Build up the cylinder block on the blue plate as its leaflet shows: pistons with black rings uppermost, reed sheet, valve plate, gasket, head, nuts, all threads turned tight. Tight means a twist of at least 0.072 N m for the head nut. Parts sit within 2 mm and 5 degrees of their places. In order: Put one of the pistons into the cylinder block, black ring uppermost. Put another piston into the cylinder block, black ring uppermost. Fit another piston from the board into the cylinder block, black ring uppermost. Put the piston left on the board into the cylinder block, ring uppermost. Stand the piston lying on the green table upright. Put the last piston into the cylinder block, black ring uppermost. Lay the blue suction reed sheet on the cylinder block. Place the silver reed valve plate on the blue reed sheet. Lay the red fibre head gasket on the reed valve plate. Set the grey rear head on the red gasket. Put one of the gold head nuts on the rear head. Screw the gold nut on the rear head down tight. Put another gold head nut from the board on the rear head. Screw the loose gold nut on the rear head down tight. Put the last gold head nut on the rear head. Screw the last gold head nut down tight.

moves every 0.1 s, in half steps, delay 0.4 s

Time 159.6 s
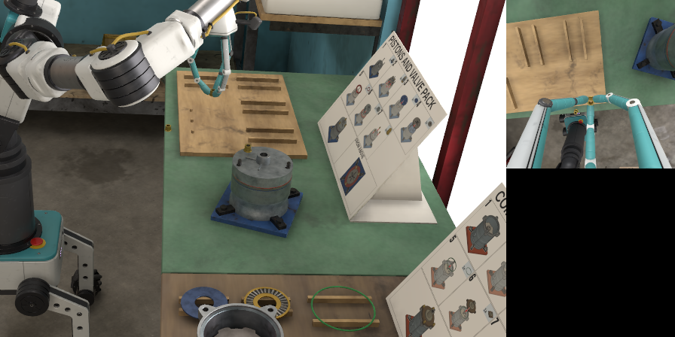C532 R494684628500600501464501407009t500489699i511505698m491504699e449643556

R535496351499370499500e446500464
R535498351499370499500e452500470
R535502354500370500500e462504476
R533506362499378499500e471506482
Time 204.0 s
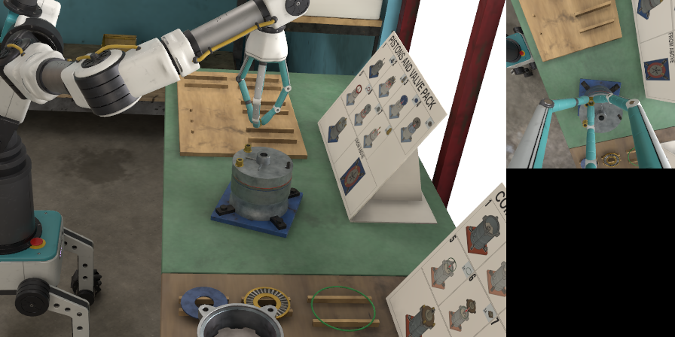C532 R521679583498600501582502443009t500490699i510506699m491506699e447645554

R511526488
R503518497
hold
R499504501
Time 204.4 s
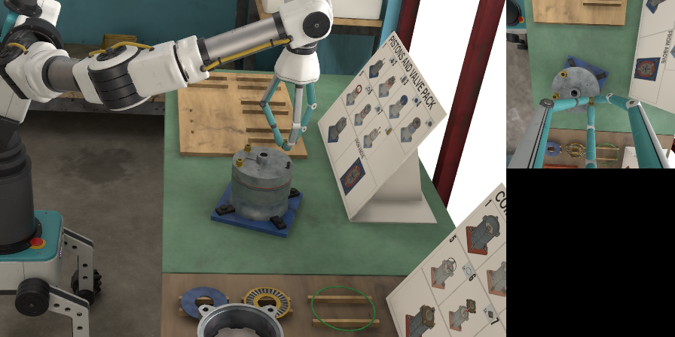C532 R532683570498600501593502464009t500490699i510506699m491506699e451645557

hold
R497498503
Rt500505498m506495498
hold
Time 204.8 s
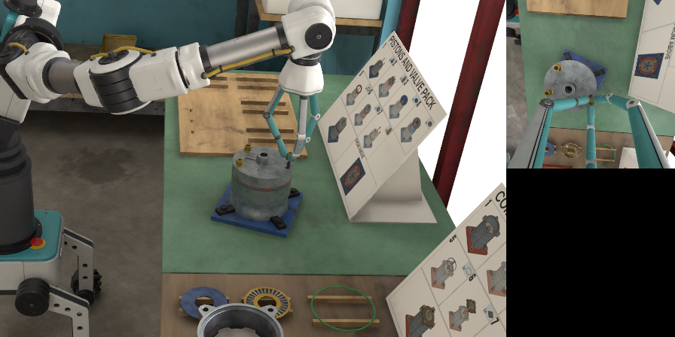C532 R534686568499600500594501465009t500490699i510506699m491506699e451646557

hold
R497498503
R496502502
R496504502
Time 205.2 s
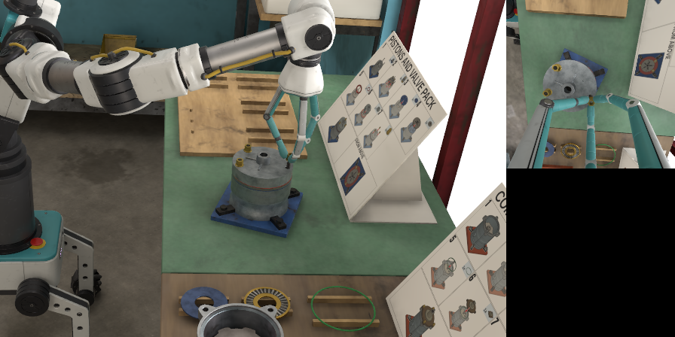C532 R534686569499600500594500465009t500490699i510506699m490506700e451646556

R496506502
R496506502
R496506502
R496506502
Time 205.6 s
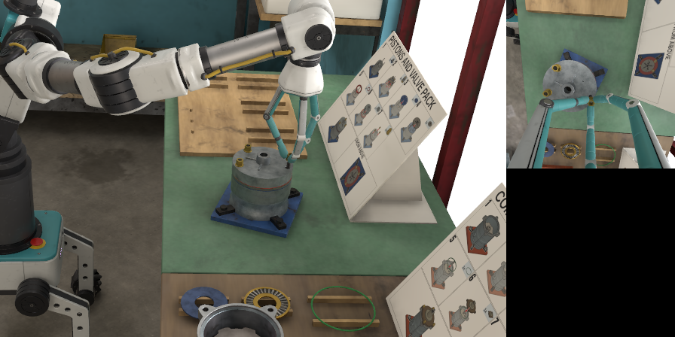C532 R534687569499600500594500465009t500490699i510506699m490505700e451647556

R497508503
R497508503
R499510501
R497508500i494496498m508496497
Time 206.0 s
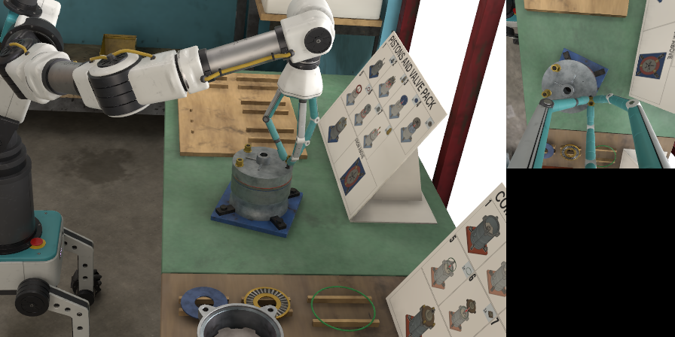C532 R534688568499600500594500465009t500490699i510506699m490505700e451647556

hold
hold
hold
R499500501500548500500t500509497i489494496m511494496
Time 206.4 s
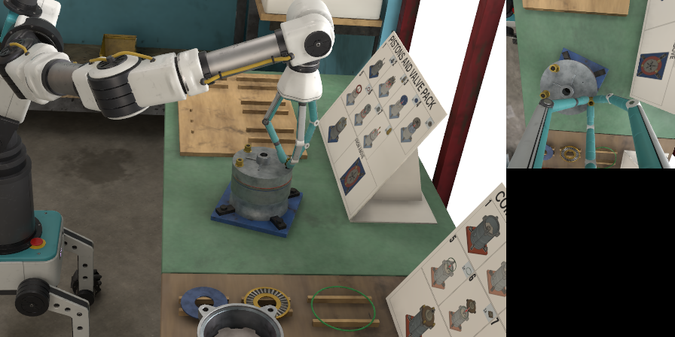C532 R534690569499600500594500465009t500490699i510506699m490505700e450648555

R497500503500596500500t500511496i487492495m513493494
R497500503500638500500
R497498503500656500500i486494495e502500504
R497498503500662500500m512491495
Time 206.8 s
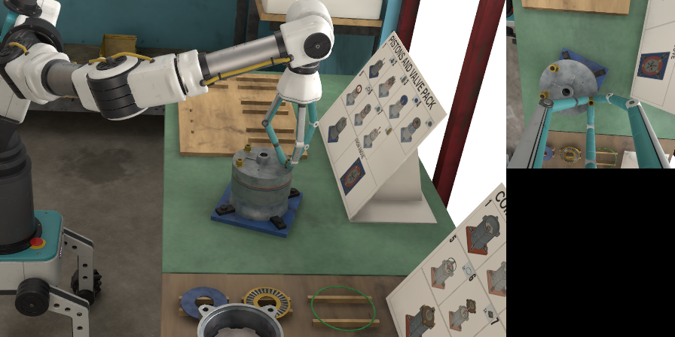C532 R533690569499600500592500461009t500490699i510506699m491505699e450648555

R497498503499664499500
R499498501499664499500
R499498501500664500500
R499498501500664500500e503498506
